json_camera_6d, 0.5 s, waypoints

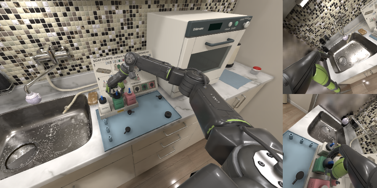R -140 3 643, 0 75 66, -98 14 -15, 32, tips 15 24 124, 23 70 125, 7 72 125, -10 40 64, -21 39 57. L -531 89 103, 0 75 66, 47 58 -66, 96, tips 15 12 123, 21 -106 124, 4 -106 125, -13 -107 122, -28 -104 102. Base. Head -28 41. Camera 1405, 0 -75 -66
{"right": {"position": [-0.140, 0.003, 0.643], "rotation": [0.205, 0.647, -0.734, -0.979, 0.137, -0.152], "gripper": 0.032, "thumb": [0.015, 0.024, 0.124], "index": [0.023, 0.070, 0.125], "middle": [0.007, 0.072, 0.125], "ring": [-0.010, 0.040, 0.064], "little": [-0.021, 0.039, 0.057]}, "left": {"position": [-0.531, 0.089, 0.103], "rotation": [0.883, -0.309, 0.354, 0.469, 0.581, -0.665], "gripper": 0.096, "thumb": [0.015, 0.012, 0.123], "index": [0.021, -0.106, 0.124], "middle": [0.004, -0.106, 0.125], "ring": [-0.013, -0.107, 0.122], "little": [-0.028, -0.104, 0.102]}, "base": [0.000, 0.000, 0.000], "head": [-0.489, 0.717]}

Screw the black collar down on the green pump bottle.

{"right": {"position": [-0.140, 0.006, 0.644], "rotation": [-0.657, 0.494, -0.569, -0.754, -0.432, 0.495], "gripper": 0.017, "thumb": [0.017, 0.041, 0.120], "index": [0.023, 0.063, 0.123], "middle": [0.005, 0.061, 0.122], "ring": [-0.010, 0.040, 0.059], "little": [-0.021, 0.040, 0.053]}, "left": {"position": [-0.533, 0.090, 0.104], "rotation": [0.883, -0.310, 0.353, 0.470, 0.580, -0.666], "gripper": 0.096, "thumb": [0.015, 0.012, 0.123], "index": [0.021, -0.106, 0.124], "middle": [0.004, -0.106, 0.125], "ring": [-0.013, -0.107, 0.122], "little": [-0.028, -0.104, 0.102]}, "base": [0.000, 0.000, 0.000], "head": [-0.489, 0.717]}
